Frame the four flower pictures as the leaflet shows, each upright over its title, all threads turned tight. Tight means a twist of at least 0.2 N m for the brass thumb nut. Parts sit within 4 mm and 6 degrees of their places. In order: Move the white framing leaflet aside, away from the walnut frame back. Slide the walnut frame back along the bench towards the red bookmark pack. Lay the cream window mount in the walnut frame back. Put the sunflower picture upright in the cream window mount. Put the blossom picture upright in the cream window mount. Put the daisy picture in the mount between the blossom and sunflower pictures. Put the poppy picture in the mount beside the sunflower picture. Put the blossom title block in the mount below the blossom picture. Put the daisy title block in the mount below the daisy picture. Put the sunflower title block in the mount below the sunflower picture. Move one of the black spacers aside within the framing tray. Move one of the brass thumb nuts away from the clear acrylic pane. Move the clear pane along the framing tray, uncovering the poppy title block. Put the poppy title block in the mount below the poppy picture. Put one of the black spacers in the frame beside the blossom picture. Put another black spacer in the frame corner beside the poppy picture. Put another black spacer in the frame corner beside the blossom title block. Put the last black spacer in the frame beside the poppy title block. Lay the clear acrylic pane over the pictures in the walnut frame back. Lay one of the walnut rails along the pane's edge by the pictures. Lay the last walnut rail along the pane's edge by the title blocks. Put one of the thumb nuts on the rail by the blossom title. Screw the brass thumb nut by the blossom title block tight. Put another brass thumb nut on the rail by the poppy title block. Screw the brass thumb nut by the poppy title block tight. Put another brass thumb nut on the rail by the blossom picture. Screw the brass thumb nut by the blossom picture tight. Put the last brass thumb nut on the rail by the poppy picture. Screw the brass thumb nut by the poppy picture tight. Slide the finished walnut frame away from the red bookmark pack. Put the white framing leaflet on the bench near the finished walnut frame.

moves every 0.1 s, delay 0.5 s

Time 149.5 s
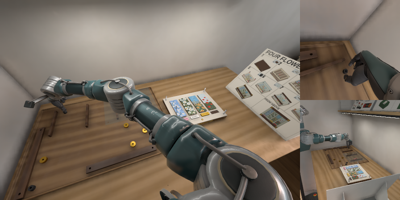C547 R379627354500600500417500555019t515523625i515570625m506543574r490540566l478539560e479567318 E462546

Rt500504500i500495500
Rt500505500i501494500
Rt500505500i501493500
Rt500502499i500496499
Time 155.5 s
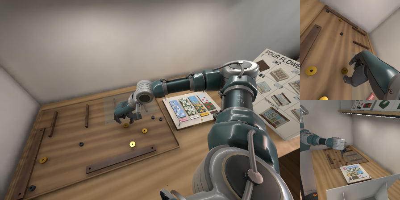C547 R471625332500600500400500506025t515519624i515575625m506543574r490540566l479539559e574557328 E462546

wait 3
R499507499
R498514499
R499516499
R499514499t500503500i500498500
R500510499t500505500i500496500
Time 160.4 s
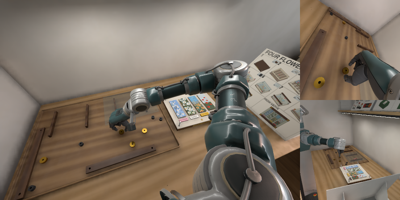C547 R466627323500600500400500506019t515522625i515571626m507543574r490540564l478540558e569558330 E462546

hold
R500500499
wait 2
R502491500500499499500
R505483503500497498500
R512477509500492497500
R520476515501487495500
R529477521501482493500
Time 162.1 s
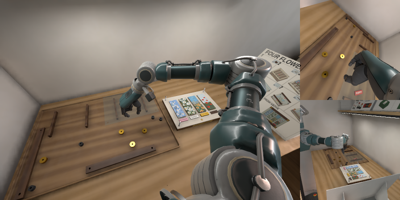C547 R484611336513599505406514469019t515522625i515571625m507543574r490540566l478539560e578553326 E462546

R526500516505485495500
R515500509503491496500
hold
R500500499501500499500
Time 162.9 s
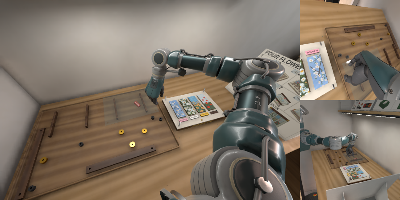C547 R514611358521593531447537424019t515522625i515571625m507543574r490540566l478539560e582552322 E462546

Rt500486502i500516502m499502520r500497512l501499504
Rt500474501i501524501m498522542r498512541l501501526
Rt500472498i504524498m498555544r497539553l497524546
Rt500480496i503518496m498552527r497564538l492559538
Ri504510498m500534507r500546514l492561514
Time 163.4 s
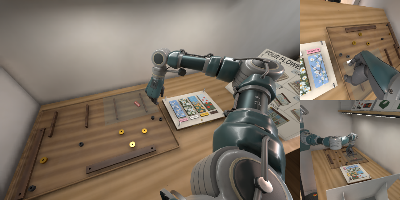C547 R515611358522592531447538424019t515522625i515571625m507543574r490540566l478539560e582552322 E462546

Ri503505499m500517500r501523500l497534496
Rr500512498l500514493
hold
B498502504
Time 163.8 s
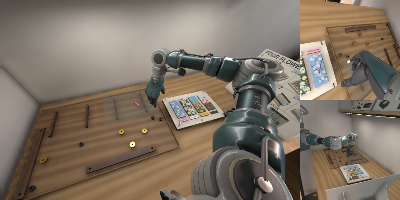C547 R514611358522592531447538424056t515503626i516592627m505555609r489543597l480537578e582552322 E462546

B492510516
B483520534
B474530550
B468537561
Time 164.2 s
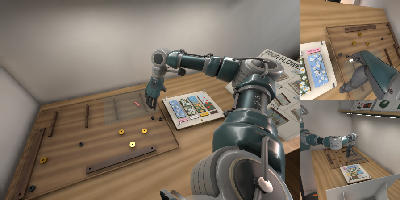C547 R514611358522592531447538424096t515488623i521606624m504604626r488600623l472598606e582552322 E462546

B465541567
B465540567
B468537562
B474531552
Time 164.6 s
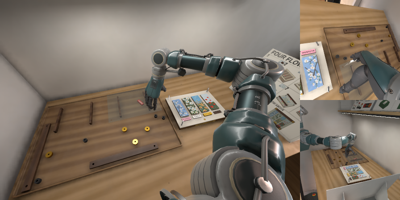C547 R514611357522593531447538424096t515488623i521606624m504606626r487607622l473601604e581552321 E462546

B481522538
B490512521
hold
hold
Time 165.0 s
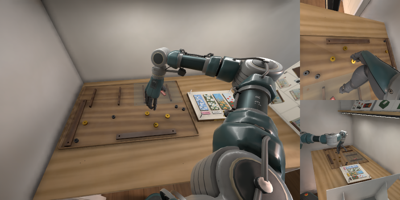C547 R515611358522592532447539424096t515488623i521606624m504606626r487607622l473601604e583552323 E462546

hold
hold
hold
hold
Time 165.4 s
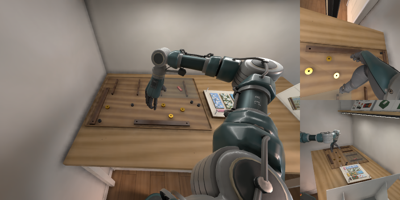C546 R515611359522592532447539424096t515488623i521606624m504606626r487607622l473601604e583552324 E462546

hold
hold
R512499506502493499500t500508502i500498501m500498500r500498500l499497502
R525499514505486497500t500514502i500492501m500492500r500492500l500492504
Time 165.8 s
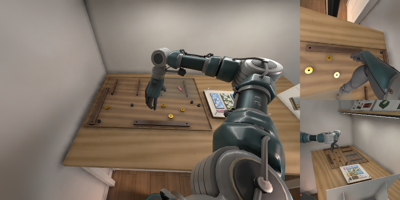C547 R514611358522592531447538424096t515488623i521606624m504606626r487607622l473601604e582552322 E462546

R535500520507480497500t500517501i500489501m500488500r500489500l500489505
R541502524508477497500t500513500i500488500m500489500r500489500l500489503
R542507525509476497500t500511500i500488500m500489500r500489500l500489501
R540514523509478497500t500512500i500488500m500488500r500489500l500488500
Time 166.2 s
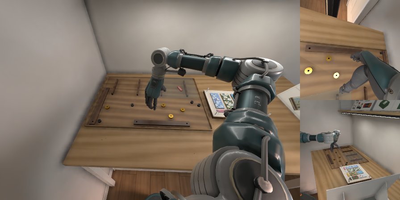C547 R514611358522592531447538424096t515488623i521606624m504606626r487607622l473601604e582552322 E462546

R530519518507483498500t500515500i500488500m500488500r500489500l500488500
R521522512505488499500t500512500i500488500m500488500r500488500l500488500
R511520506503493500500t500509500i500488500m500488500r500488500l500495500
R505516501502497500500t500502500i500489500m500487500r500488500l500496500
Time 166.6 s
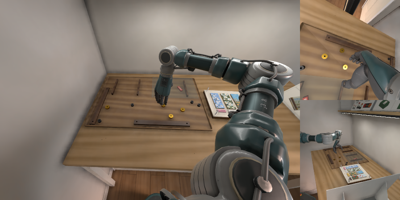C547 R526611366517589543467546418077t515504624i521595625m504596625r487597622l472591608e587553318 E462546

R501509499501499500500t500502500i500495500m500494500r500494500
Rt501500500r500494500
Rt501505499i500497499m500499499
Rt500502500i500498500m500497500
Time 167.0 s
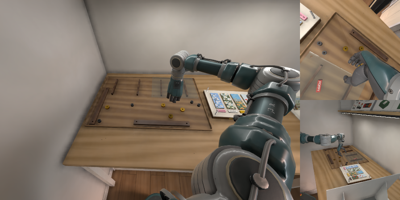C547 R541619376504583556494556418042t515521624i521578625m504580626r487581622l472573609e592554314 E462546

Rt500502500m500499500
Rt500505499i500497500m500498500
Rt499500500i500499500m500499500
R500498499t500499500i500501500
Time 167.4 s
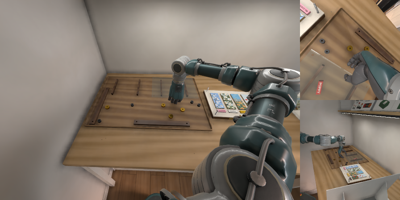C547 R542624377503582558496558418029t515525625i521568626m504569626r487570622l472569609e593555313 E462546

hold
Ri500501500
hold
hold
R499505502
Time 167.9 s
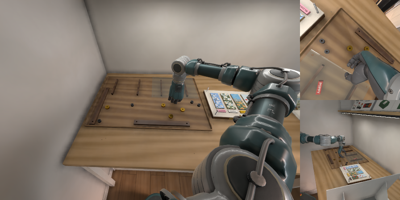C547 R542624377503582557496558418021t515530624i521565625m504567625r487567622l472569609e593555313 E462546

R499511504
R499514505500499500500
R500513505
R500510507
R500507509
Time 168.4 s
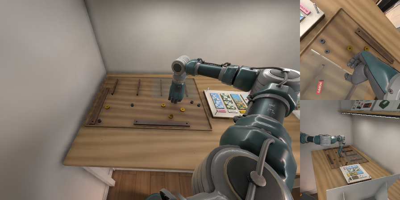C547 R542623377503582557496558418024t515528624i521566625m504566625r487567622l472569609e593555313 E462546

R500504509
R501502508
R501501508501500500500
R501501508503500499500m500502500
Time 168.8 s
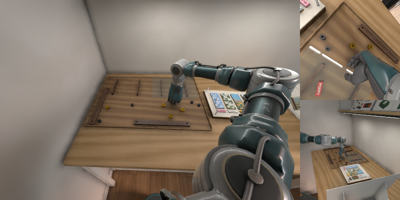C547 R542629380502582557497557418024t515528624i521566625m504566625r487567622l472569609e591556315 E462546

R500498504511500499500
R500495499518500499500
R501493496521500499500m500503501
R500492496521500499500
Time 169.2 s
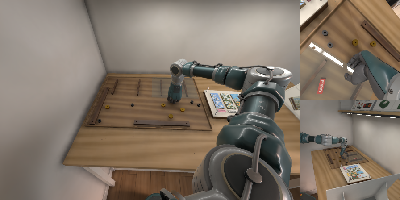C547 R542631384502582557497557418023t515528624i521566625m504565625r487567622l472569609e588556318 E462546

R499493501517500500500
R499494505514500500500m500499500r500500499l500499500
R500493502520500499500
R500491496526500499500t500502500i500497500m500497500r500499499
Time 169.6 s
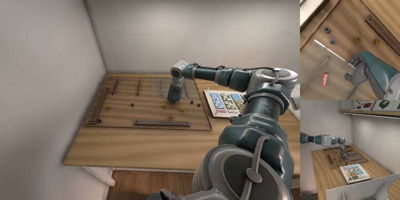C547 R543629386503571571497571429024t515528624i521567625m504566625r487567622l472569609e591556315 E462546

R499492493518499500500t500504500i500495500m500495500r501500500
R499495496507499501500i500495500m500495500r500501500
Rt500503501i500501500m500500499
Rt500503501i500502500m500502500
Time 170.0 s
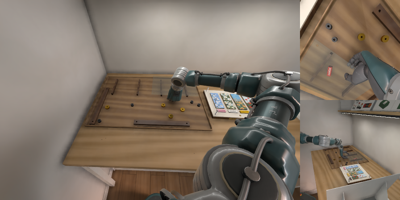C547 R543626388504550586498586450024t515528624i521567625m504567625r487568622l472569609e595556310 E462546

Rt500504500
R500499498t500506500
Rt500506500
Rt500505500
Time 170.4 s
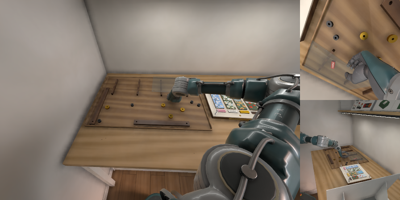C547 R542623387503531595499595469017t515531624i521563626m504563626r488568621l472569609e599555307 E462546

Rt500506500
Rt500504498i500496499m500498499
Rt501514494i499490497m500495498r500499500l500499500
Rt503524488i499484495m501491497r500497499l500498500
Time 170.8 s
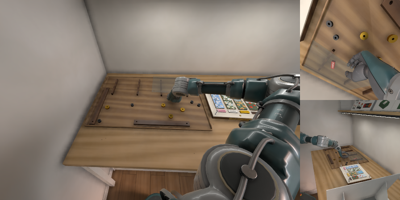C547 R542623387503531595499595469014t515536625i521566626m504566626r487568621l472569609e599555306 E462546

Rt504527484i499483494m501491497r500496499
Ri499483494l500498500
Ri499482493m500491497r500498500l500498500
Rt503522487m500491496r500498500l500498500
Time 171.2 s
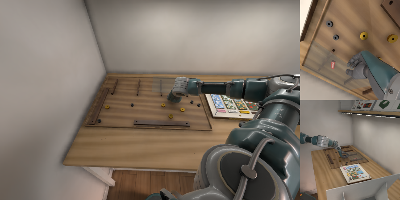C547 R543623387503531595499595469006t516543624i521564625m504565625r487568621l472569609e599555306 E462546

Ri500481492l501498500
Rt504523487m500491496r500498500l501498500
R499498498502500500500
R500496496509501499500r501497500l500498500
R500493493516501499500
R500490491520500499500
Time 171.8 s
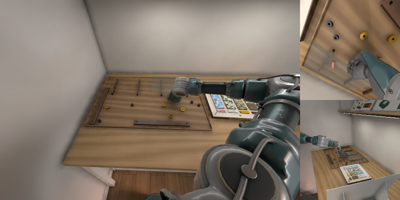C547 R543623387503531595499595469000t516550621i520561625m504562624r487564621l472565609e599555306 E462546

R499489491520499500500t504524486r500498499l500498500
R499489491518500500500
R499487492517500499500
R499486492516500499500t504526484i500483493m501492497l500498499
R499486492514500500500
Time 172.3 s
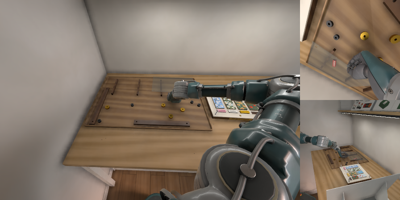C547 R543621386505520598500598480000t516549621i520561625m504561624r488562621l473562609e600555305 E462546

R500490495509500500500
hold
R500499499502500500500
Ri501484494m500493498r500499500
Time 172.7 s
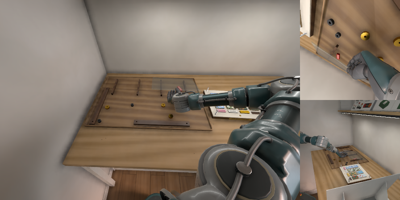C547 R542616383504493600501600507000t516547622i520560624m504561624r488561620l473560609e600555304 E462546

hold
R498498499
R489495499
R478493500502500499500
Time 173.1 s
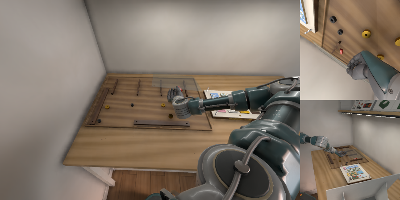C547 R542612381504480598501598520000t516547622i519560624m504561624r488561620l473559608e601555304 E462546

R466493501
R458494501501499499500
R454495501
R452496501501499499500
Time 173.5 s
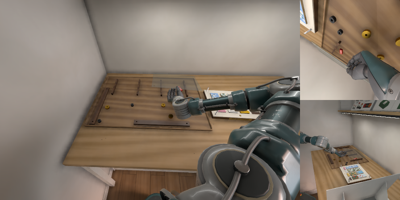C547 R542612381504480598501598520000t516547622i521560624m504561624r488560620l473559608e600555304 E462546

R451497500
R451497500501499499500
R451498501e457506525
R451499501501499499500
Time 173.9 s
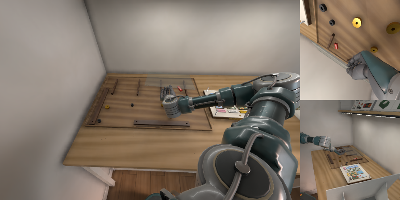C547 R531610382504479598501598521000t516547622i521560624m504561624r488560620l473559608e593558313 E462546

R451499501
R451500500501499499500
R452500500
R452501500
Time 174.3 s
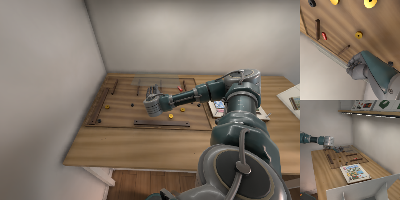C547 R508609383502479598502598521000t516547622i521560624m504561624r488560620l473559608e577563326 E462546

R456502500501499499500
R461504500
R474507500
R486510499
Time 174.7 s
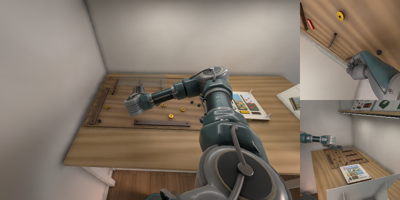C547 R490609384501479598503598521000t516547622i521560624m504561624r488560620l473559608e557566334 E462546

R495506499t502527484r500499500
R499501499
hold
hold
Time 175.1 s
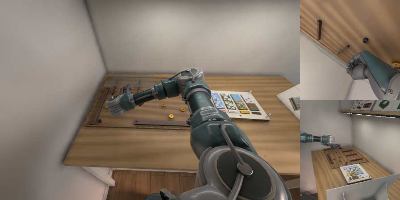C547 R469611384500479598504598521000t517547622i521560624m504561624r488560620l473559608e539570337 E462546

R501504498497499500500
R503508497493498501500
R503509497490498501500e507494501
R501508499488500501500e505494501
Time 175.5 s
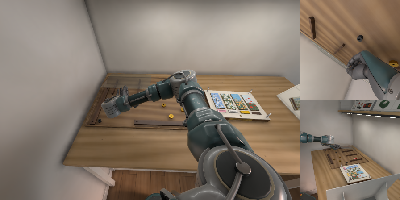C547 R465614385500479598504598521000t516547622i521560624m504561624r488559620l473559608e535572337 E462546

R499507500484501501500
R500509500480501501500
R500508501478500501500t502526485r500498500
R500508501477500501500t501520490i499488496m500495498
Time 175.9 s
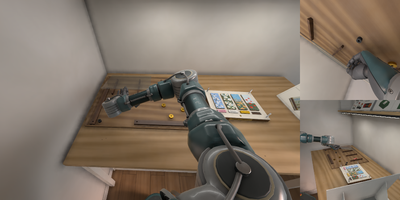C547 R466616384498485599503599515000t516546622i521560624m504561624r488559620l473559608e537571336 E462546

R500505500485500501500t500506497i500496499m500498499r500499499
Rt500498501i500500499m500500499r500499499
R500500499499500500500i500501500m500501500r500500499l500502500
Rt500498500i500501500m500501500r500501500l500503500
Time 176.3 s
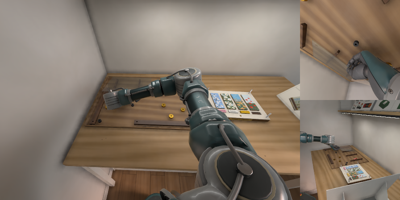C547 R466621385499509600502600491000t516548622i521560624m504561624r488560621l473559608e539569337 E462546

Rt500498500i500502500m500502500r500502500l500503500
Rt500491500i500506500m500506500r500505500l500506500
Rt500485501i500508500m500506500r500507500l500506501
Rt500486501i500508500r500507500l500505501
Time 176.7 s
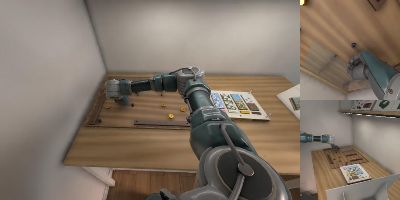C547 R466624385498530595501595470000t516547622i521561625m504562625r488562621l473559608e540568337 E462546

Rt499491501i500503500m500502500r500505500
R500499499498500500500t499495501r500502500l500502500
R500501502487500499500i500497501m501500500r500499500
R500504505475501499500m501499500r500496500
